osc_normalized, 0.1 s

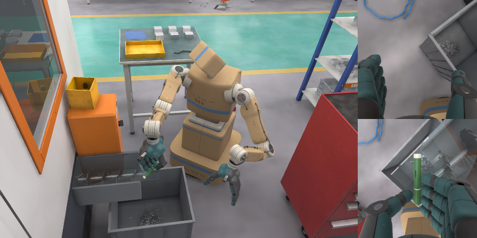R 771 -39 695, 2 3 -100, -13 -99 -3, 19, tips 0 -24 180, 43 20 183, 14 20 183, -14 20 183, -43 20 183. L 633 319 533, 30 -11 -95, -2 -99 11, 156, tips 0 97 180, 43 -93 183, 14 -93 183, -14 -93 183, -43 -93 183. Camera 1598 481 1884, -68 -32 -66, -46 89 4

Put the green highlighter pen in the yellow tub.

[-0.004, 0.018, 0.000, 0.000, 0.000, 0.000, 0.77, 0.000, 0.000, 0.000, 0.000, 0.000, 0.000, 0.000, 0.000, 0.000, 0.000, 0.000, 0.000, 0.000, 0.000, 0.000, 0.000, 0.000, 0.000, 0.000, 0.000, 0.000, -1.00, 0.000, 0.000, 0.000, 0.000, 0.000, 0.000, 0.000, 0.000, 0.000, 0.000, 0.000, 0.000, 0.000, 0.000, 0.000]
